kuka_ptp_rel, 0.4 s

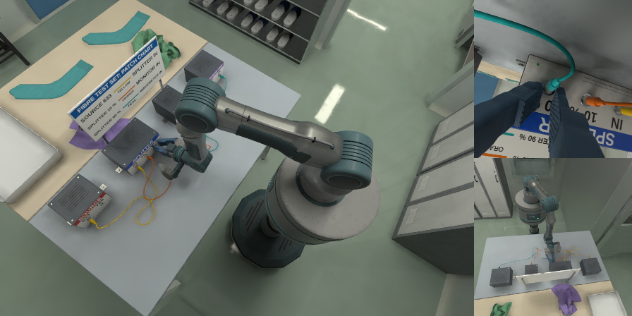R joints -15 75 108 11 -66 0, 667 122 54, 89 5 -44, -6 100 0, 15. Torso joints 397. Base. Camera 202 390 1082, 13 -37 -92, -86 -50 8

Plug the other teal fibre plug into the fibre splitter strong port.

PTP_REL {A1 -1.83, A2 1.42, A3 -0.32, A4 4.63, A5 -2.68, A6 0.50}
